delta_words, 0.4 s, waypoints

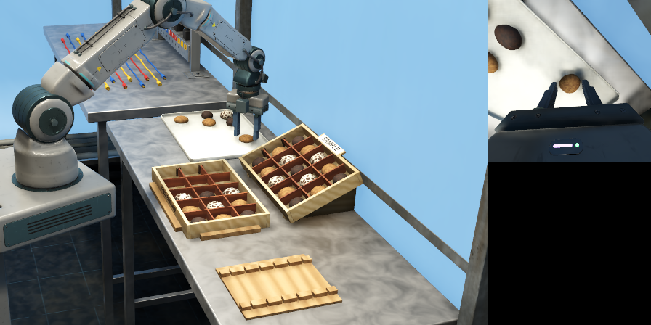R 41 819 2026, 1 100 1, 91 -1 -41, 49. Base. Camera 1706, 2 41 91, 100 -4 0

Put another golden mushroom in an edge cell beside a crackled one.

R down 8 B500500500
